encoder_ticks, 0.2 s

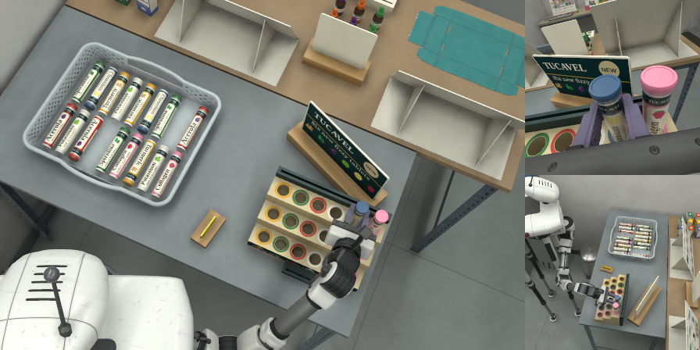R joints 114 54 -41 96 -105 71 -24, 473 -612 1075, 85 -37 -39, -39 -92 2, 28. Torso joints 646. Base. Camera 7 -262 2494, 37 -7 -93, -1 -100 7
3350,2665,1584,3143,848,2853,1778,28,646,0,0,2048

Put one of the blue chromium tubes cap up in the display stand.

3350,2665,1584,3143,848,2853,1778,38,646,0,0,2048
